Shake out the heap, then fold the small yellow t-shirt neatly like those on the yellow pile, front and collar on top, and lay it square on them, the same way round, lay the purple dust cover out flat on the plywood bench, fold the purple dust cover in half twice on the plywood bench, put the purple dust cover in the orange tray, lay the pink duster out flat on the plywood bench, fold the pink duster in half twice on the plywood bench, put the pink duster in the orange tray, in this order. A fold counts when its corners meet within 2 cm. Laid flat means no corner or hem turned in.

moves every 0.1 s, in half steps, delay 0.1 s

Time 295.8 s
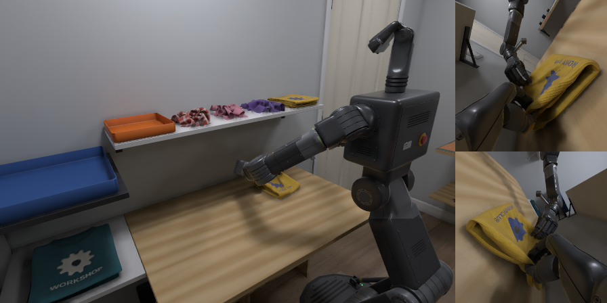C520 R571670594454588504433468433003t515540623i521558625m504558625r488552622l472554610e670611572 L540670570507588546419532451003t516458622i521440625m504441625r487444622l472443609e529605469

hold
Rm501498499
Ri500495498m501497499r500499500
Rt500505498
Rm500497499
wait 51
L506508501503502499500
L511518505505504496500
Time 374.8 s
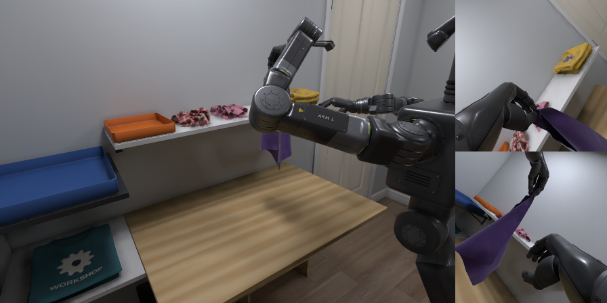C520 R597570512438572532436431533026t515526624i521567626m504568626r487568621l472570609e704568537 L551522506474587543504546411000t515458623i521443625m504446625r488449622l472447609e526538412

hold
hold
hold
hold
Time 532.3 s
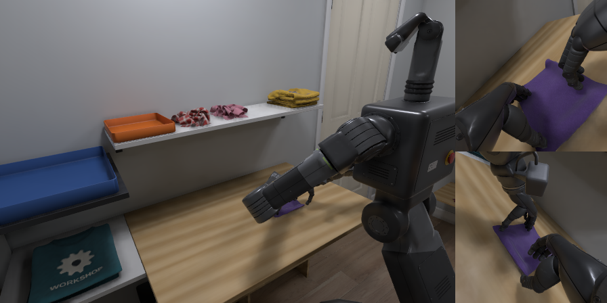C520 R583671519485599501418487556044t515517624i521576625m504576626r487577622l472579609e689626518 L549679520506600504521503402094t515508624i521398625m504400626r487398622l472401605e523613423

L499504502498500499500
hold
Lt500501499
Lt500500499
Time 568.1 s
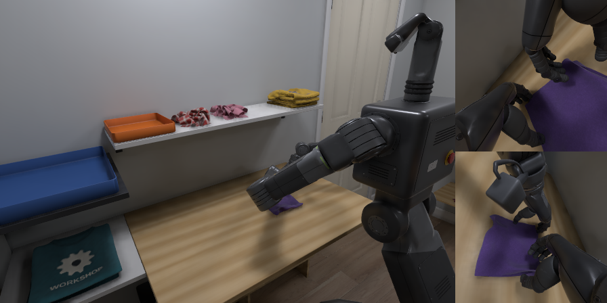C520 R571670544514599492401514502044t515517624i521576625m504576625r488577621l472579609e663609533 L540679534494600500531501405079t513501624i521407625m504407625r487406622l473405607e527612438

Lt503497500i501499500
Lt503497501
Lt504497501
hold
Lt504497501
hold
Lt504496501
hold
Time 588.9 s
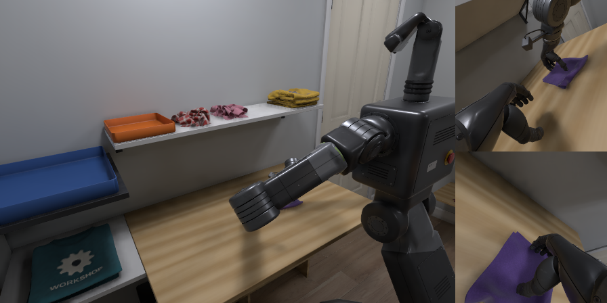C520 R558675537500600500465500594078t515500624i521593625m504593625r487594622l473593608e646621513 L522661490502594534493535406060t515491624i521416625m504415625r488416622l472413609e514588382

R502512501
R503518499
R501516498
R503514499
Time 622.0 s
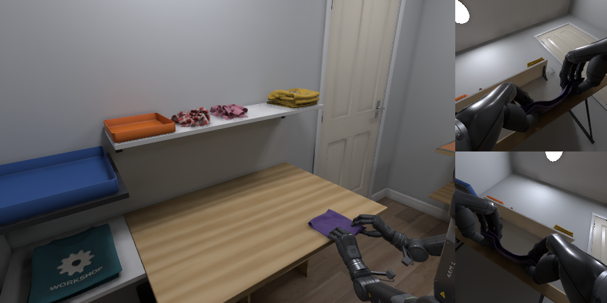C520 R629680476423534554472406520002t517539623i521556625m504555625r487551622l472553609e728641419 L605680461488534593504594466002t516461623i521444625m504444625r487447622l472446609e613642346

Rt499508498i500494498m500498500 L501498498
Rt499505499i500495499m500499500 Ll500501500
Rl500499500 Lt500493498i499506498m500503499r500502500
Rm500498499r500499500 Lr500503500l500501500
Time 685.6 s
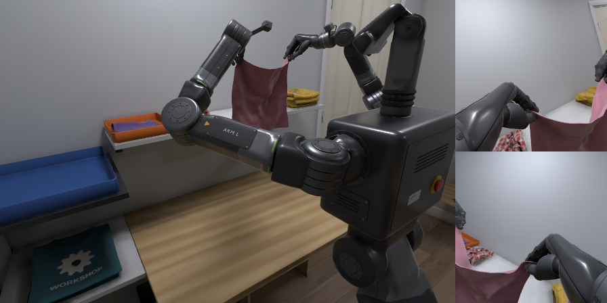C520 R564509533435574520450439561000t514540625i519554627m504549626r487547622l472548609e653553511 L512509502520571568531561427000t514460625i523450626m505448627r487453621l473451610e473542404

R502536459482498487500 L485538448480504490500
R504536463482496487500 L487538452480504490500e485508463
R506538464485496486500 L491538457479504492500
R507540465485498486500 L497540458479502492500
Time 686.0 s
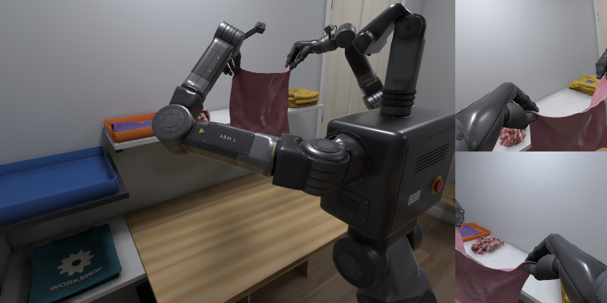C520 R564518525442581509444452567000t514540625i519554627m504549626r487547622l472548609e653554511 L509518491526578557533549419000t514460625i523450626m505448627r487453621l473451610e470544397

R511540467484498488500 L502540462482502491500
R514542469484498488500 L509540466482502491500
R516544470484498488500 L514544469481502493500
R518544471484498488500 L518546471481502493500
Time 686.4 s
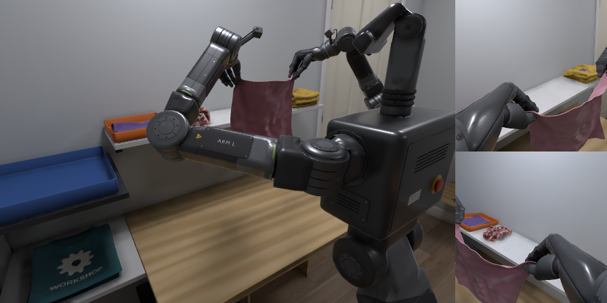C520 R567527518449586499439464571000t514540625i519554627m504549626r487547622l472548609e655555511 L510527484532583546534535413000t514460625i523450626m505448627r487453621l473451610e468546391

R518548471485500486500 L518550471481500493500
R518550471485500486500 L517552473482500491500
R517552473485500486500e521512496 L517552473482500491500
R517554473484500488500 L517554473481500493500
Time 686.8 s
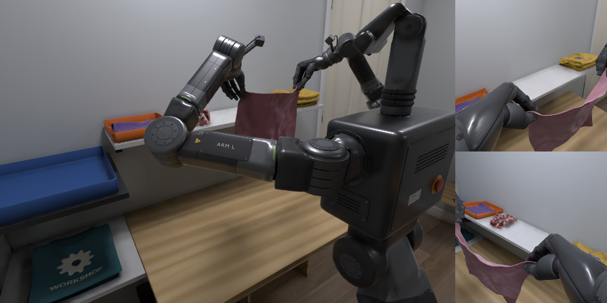C520 R570537512457590490437478574000t514540625i519554627m504549626r487547622l472548609e658558510 L514537478536586535536522409000t514460625i523450626m505448627r487453621l473451610e467549389

R518556471484500488500 L518556471481502493500
R518556471484498488500 L519556472483502494500e496512484
R515556472487498487500 L518556471484500492500e496510479
R515556472487500487500 L518556471482500491500
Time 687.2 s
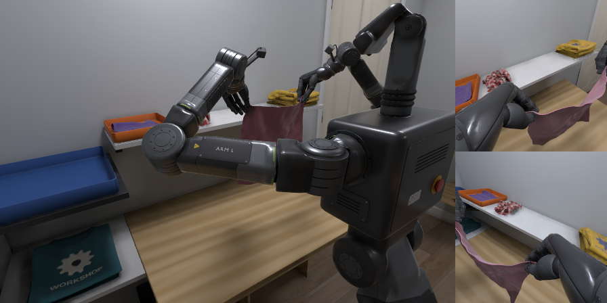C520 R574549506464591479435492575000t514540625i519554627m504550626r487547622l472548609e662562509 L517549472541588524536509407000t514459625i523450626m505448627r487453621l473451610e466552386

R516556470485500486500 L518556471482500491500
R518554471484500488500 L518554471483500494500
R518556471484500488500 L518556471483500494500
R519554469486500489500 L519554469484500492500
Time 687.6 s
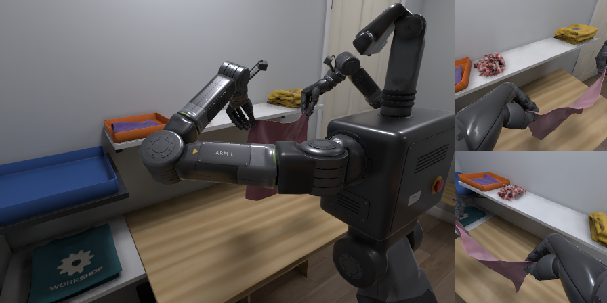C520 R577561500472591470435505576000t514540625i519554627m504550626r487547622l472548609e666567508 L521561466545588513536495407000t514459625i523450626m505448627r487453621l473451610e465556382

R519554469486500489500 L519554469482500491500
R520552468486500489500 L520552468484500492500
R520552468487500490500 L520552468485500493500
R520550468487500490500 L518550467485500493500
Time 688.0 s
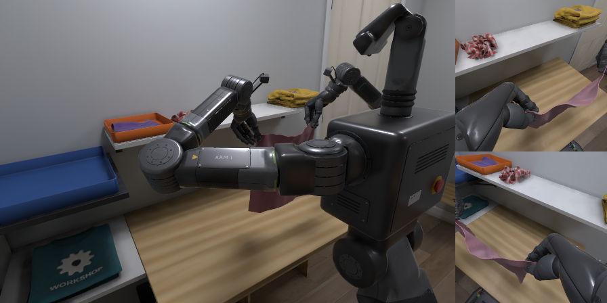C520 R581573494479590461436518575000t514540625i519554627m504550626r487547622l472548609e670571506 L525573460550586503536482408000t514459625i523450626m505448627r487453621l473451610e464559379

R521552466487500490500 L521550466485500493500
R521550466487500490500 L521550466486500492500
R521550466487500490500 L521552466486500492500
R521550466486500492500 L521552466486500492500
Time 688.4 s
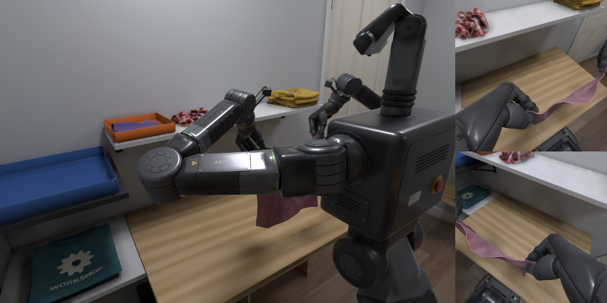C520 R585583487485587453438529573000t514540625i519554627m504550626r487547622l472548609e674575504 L529583453555583495535471411000t514459625i523450626m505448627r487453621l473451610e464563375

R521550466486500492500 L521548466485500493500
R517540473490500494500 L517538473487500494500
R511526481493500493500 L512526480491500495500
R506512490 L506512490497500498500
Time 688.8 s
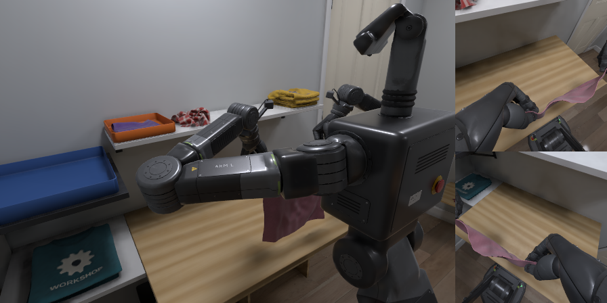C520 R589593481490583446439538570000t514540625i519554626m504550626r487547622l472548609e679578500 L533593446559580487533461414000t513459625i523450626m505448627r487453621l473451610e464567372

L500504496
hold
hold
hold
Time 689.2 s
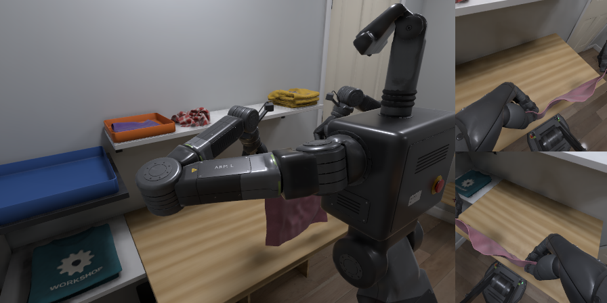C520 R590594480491583445440540569000t514540625i519554626m504550626r487547622l472548609e680579500 L533594446559579486533461414000t513459625i523450626m505448627r487453621l473451610e464567371

hold
hold
R499500502 L501498503
hold
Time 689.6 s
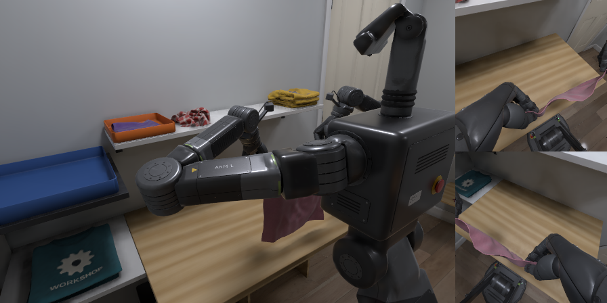C520 R590594480491583445440540570000t514540625i519554626m504550626r487547622l472548609e680579500 L533594446559579486533461414000t513459625i523450626m505448627r487453621l473451610e464567371

hold
hold
hold
hold
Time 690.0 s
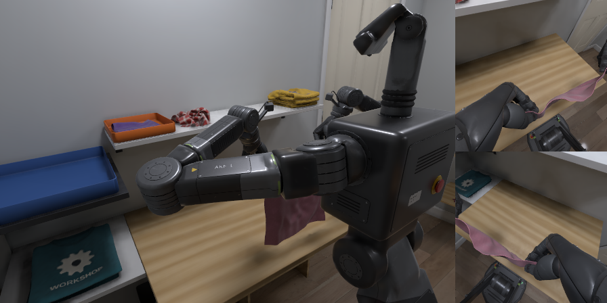C520 R590594480491583445440540569000t514540625i519554626m504550626r487547622l472548609e680579500 L533594446559579486533461414000t513459625i523450626m505448627r487453621l473451610e464567372

hold
R501500498 L501500498
R506504494498500499500 L502506492498500499500
R511510490497500498500 L502512485497500498500
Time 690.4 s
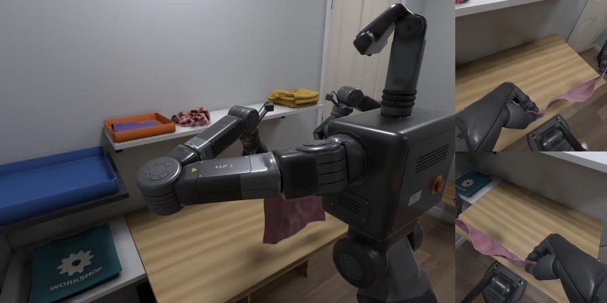C520 R590594480491583445440540569000t514540625i519554626m504550626r487547622l472548609e680579500 L533594446559579486533461414000t513459625i523450626m505448627r487453621l473451610e464567372

R517520487495500497500 L503520480494500499500
R517526487495500497500 L504526479494500499500
R513530489496500495500 L503532483494500499500
R509532494496500495500 L502532489494500499500
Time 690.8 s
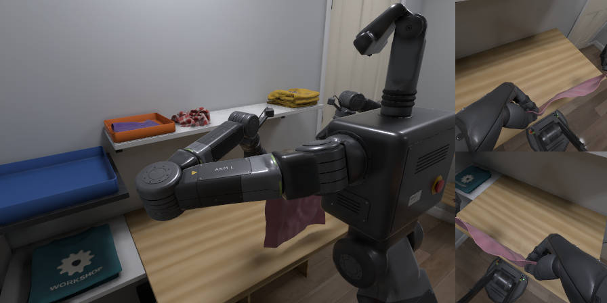C520 R593599478493581442441543568000t514540625i519554626m504550626r487547622l472548609e683579498 L534599442560578483533457416000t513459625i523450626m505448627r487453621l473451610e464569369

R503536499 L499536497e501506494
R499536502 L499536502
R497532505 L497534505
R496528507502500501500 L496528507502500501500
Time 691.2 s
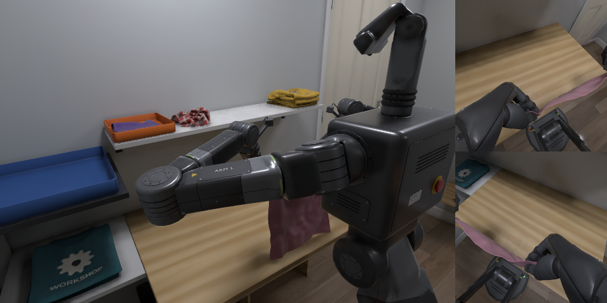C520 R593606477494580441441545567000t514540625i519554626m504550626r487547622l472548609e685581496 L534606442561577481532455417000t513459625i523450626m505448627r487453621l473451610e465570367

R491524515503500502500 L490522517503502502500
R485520524 L485520524
R481518531504498500500 L482518529502500504500
R481518531504498500500 L481518531502500504500
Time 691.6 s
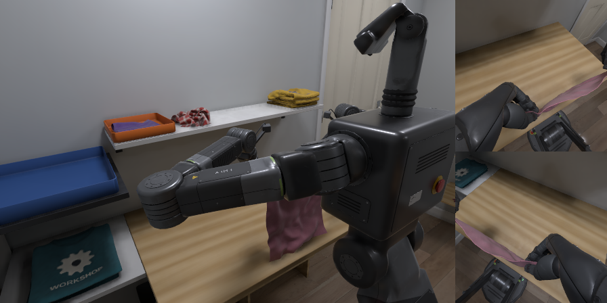C520 R591611481494581442441544568000t514540625i519554626m504550626r487547622l472548609e685583495 L531611445560578482532456416000t513459625i523450626m505448627r487453621l473451610e465573368

R482518529505500503500 L482518529505500503500
R484520526505500503500 L484520526505500503500
R485520524 L486520522
R486522522503500502500 L486522522502500504500
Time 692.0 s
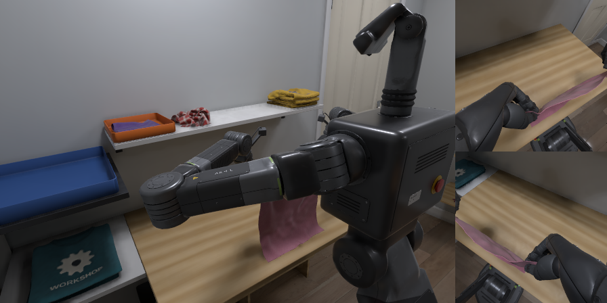C520 R587615487493583445440541569000t514540625i519554626m504550626r487547622l472548609e683586496 L528615451558580484533459415000t513459625i523450626m505448627r487453621l473451610e465575371

R486524522503500502500 L486524522505500503500
R488524520505500503500 L486524522505500503500
R491518515 L490518517
R494512510504500500500 L493512512502500501500
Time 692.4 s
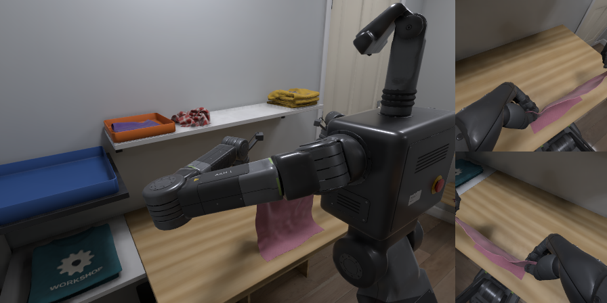C520 R585620492492584447439538569000t514540625i519554626m504550626r487547622l472548609e681589496 L525620456556581486533462414000t513459625i523450626m505448627r487453621l473451610e466578373

R497504505
hold
hold
hold
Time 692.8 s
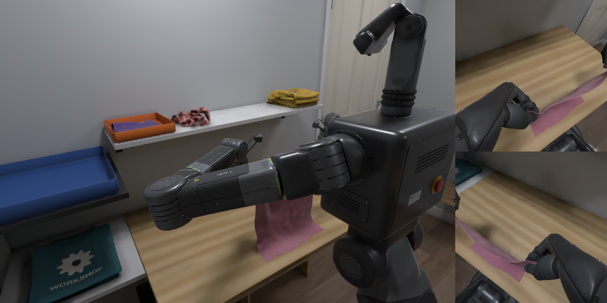C520 R584622493492585448439537570000t514540625i519554626m504550626r487547622l472548609e680590496 L524622457556582486533462414000t513459625i523450626m505448627r487453621l473451610e466578373

hold
hold
hold
hold
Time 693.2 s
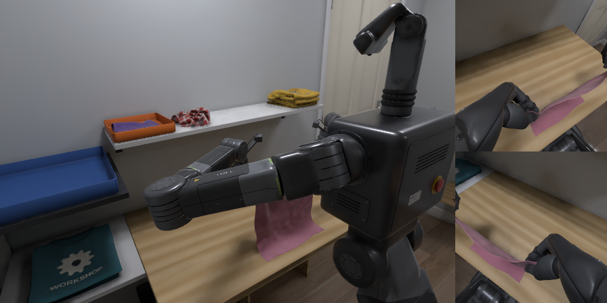C520 R584622493492585448439537570000t514540625i519554626m504550626r487547622l472548609e680590496 L524622457556582486533462414000t513459625i523450626m505448627r487453621l473451610e466578373

hold
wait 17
R497506505 L497506505502500501500
R492514514502500501500 L492514514502500504500
R486524522503502502500 L486524522502500504500
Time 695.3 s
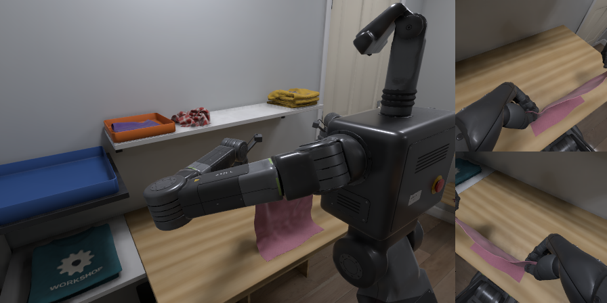C520 R584622494492585448439537570000t514540625i519554626m504550626r487547622l472548609e680590496 L524622458556582486534463413000t513459625i523450626m505448627r487453621l473451610e466579373

R483530527503502502500 L483528527503500502500
R482532529503502502500 L481532531503500502500
R482532529503502502500 L481532531504498505500
R484532530505502503500 L482532529504498505500
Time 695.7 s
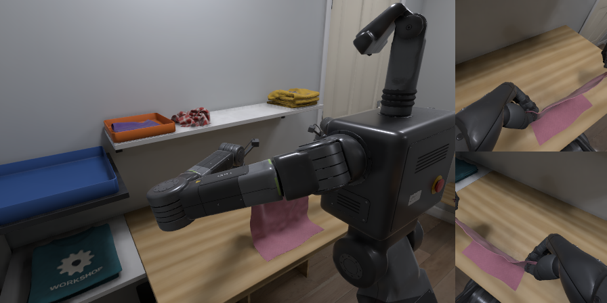C520 R580628499491586450439535571000t514540625i519554626m504550626r487547622l472548609e677593496 L520628463554583488534465413000t513459625i523450626m505448627r487453621l473451610e467581376

R484534530506502501500 L482532529504498505500
R482532529506502501500 L481534528e504510516
R482532529 L482534529505498503500e504508516
R482532529505502503500 L482532529505498503500
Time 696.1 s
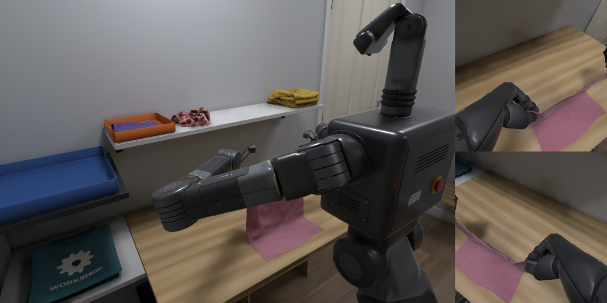C520 R577635506489587452440532573000t514540625i519554626m504550626r487547622l472548609e674596496 L517635470552585490536468412000t513459625i523450626m505448627r487453621l473451610e468584380

R482534529 L483532527504500505500
R482534529505500503500 L483532527
R484532530 L482532529503500502500
R484532530505500503500 L482532529505498503500
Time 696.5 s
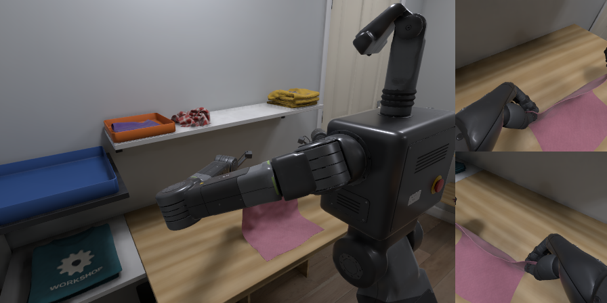C520 R573642512488588455440530574000t514540625i519554627m504550626r487547622l472548609e670599496 L513642476550586492537471412000t513459625i523450626m505448627r487453621l473451610e469587384

R482532529 L482532529
R482534526504502500500 L483534527503500502500
R483534527504500500500e476508504 L482534529503500502500
R482534529505500503500 L482534529505500503500
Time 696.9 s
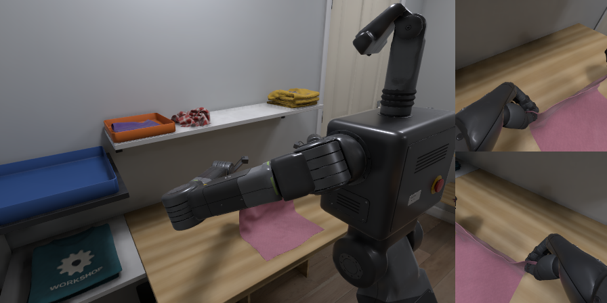C520 R569650518487589457439527575000t514540625i519554627m504550626r487547622l472548609e666602496 L509650482549587494538473411000t513459625i523450626m505448627r487453621l473451610e471590388

R482532529 L482532529504500505500
R483534527503500502500 L483534527
R483534527504500500500 L483534527503500502500
R482532529505500503500 L483534527505500503500
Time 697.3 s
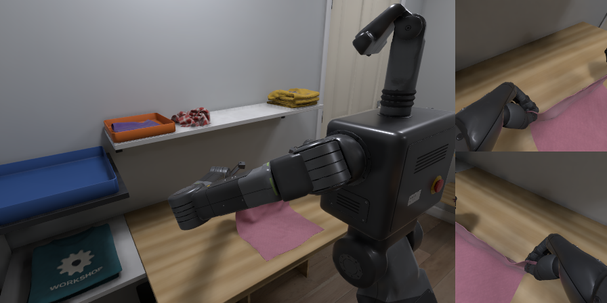C520 R565657525486590459439525575000t514540625i519554627m504550626r487547622l472548609e660605496 L505657489547588496538476411000t513459625i523450626m505448627r487453621l473451610e474594393

R482532529 L483534527
R483534527503500502500 L483534527502500504500
R483534527504500500500 L483534527502500504500
R483534527506502501500 L483534527502500504500
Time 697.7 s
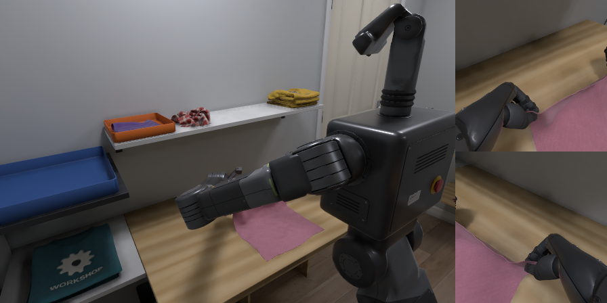C520 R561665531484591461438522575000t514540625i519554627m504550626r487547622l472548609e654607496 L501665495546589498538478410000t513459625i523450626m505448627r487453621l473451610e477597398

R482532529506502501500 L482534529505500503500
R482534529504500500500 L482532529
R482530529503500502500 L482528529505500503500
R485522524503500502500 L485520524
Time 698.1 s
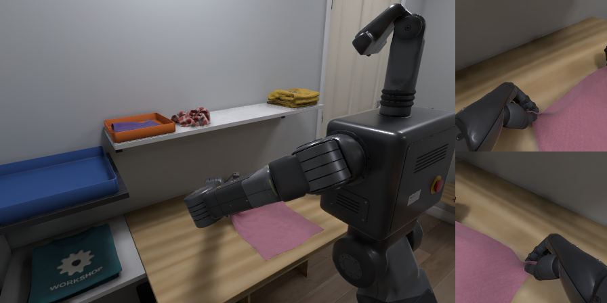C520 R558672537484592463438520576000t514540625i519554627m504550626r487547622l472548609e647609496 L498672501545590499538481409000t513459625i523450626m505448627r487453621l473451610e482601404

R491512518503500502500 L490514517
R496504507 L495506509502498501500
hold
hold
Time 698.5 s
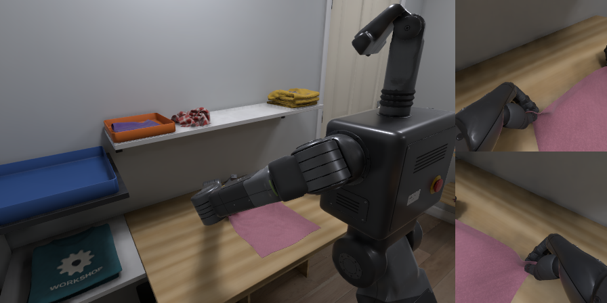C520 R555676541483592465438518576000t514540625i519554627m504550626r487547622l472548609e641610495 L495676505544590501538482409000t513459625i523450626m505448627r487453621l473451610e486603408

R501498498
hold
hold
hold
hold
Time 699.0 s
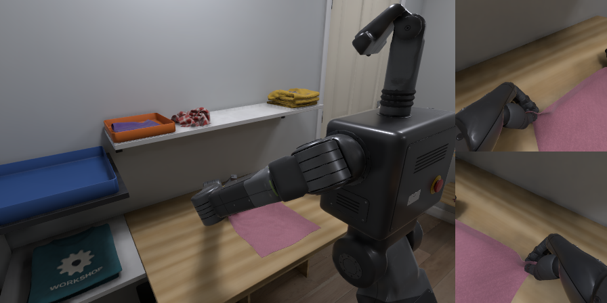C520 R555676541483592465438518576000t514540625i519554627m504550626r487547622l472548609e641610495 L495676505543590501539483409000t513459625i523450626m505448627r487453621l473451610e486603408

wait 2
R500498500 L497498498
R499498502 L490498496
R498496503 L488498497
R498496503l500501500 L488498497t503481493
R497498505502502501500t502514494i501490496m500498498r500503500l500504500 L490498501502500501500t503487495i497507497m499504497r500496501l499497500
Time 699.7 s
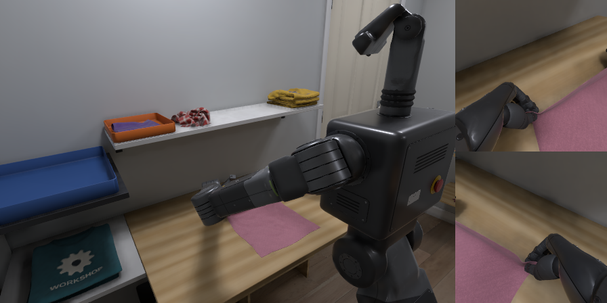C520 R555676542483592465438518576000t514540625i519554627m504550626r487547622l472548609e641610495 L493676505543590501539483409000t513459625i523450626m505448627r487453621l473451610e486603408

R494500506503502502500t502507497i501494498m500501499r500504500l500505500 L495498504503500502500t502493498i498502499m499502498l500496500e500494504
R497498505507502504500t501496499i501507500m500508500r500511500l500510500 L497496505505498503500t502504500i499493500m500494499r500489501l500490500
R498498503509502505500t501500500i500500499m500503500r500505500l500505500 L498496503507496504500t502501500i500497500m500499499r500495500l500495500
R501498503509504505500t500494500i500507499m500508500r500508500l500506500 L498496503509496505500t503507500i499491499m501493499r500492499l499491500
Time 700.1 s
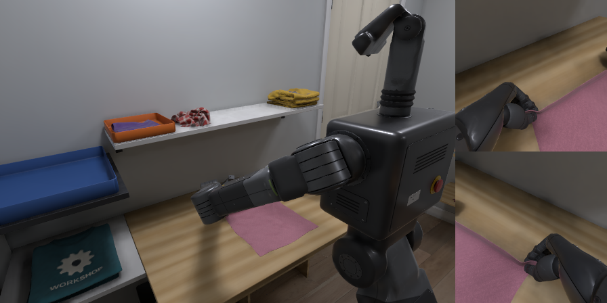C520 R553676543481593467438515577000t515539624i521554626m504552625r487552621l472554609e640610495 L492676506542590503539485409000t513460624i521448626m504447626r487448622l473447610e485602408

R498496503509504505500t500497500i500502499m500503500r500503500 L499498502509496505500t501503500i499497500m500498500r500498499l500497500
R498496503506504506500t500492500i500507500m500508500r500508500l500507500 L496496502509496505500t500507500i500493500m500493500r500493500l500494500
R496496502506502506500t500498500i500502500m500502500r500503500l500503500 L498496503510496504500t500502500i500498500m500498500r500497500l500497500
R496496502509504505500t500494500i500506500m500506500r500507500l500508500 L498496503508496502500t500507500i500493500m500493500r500492500l500493500
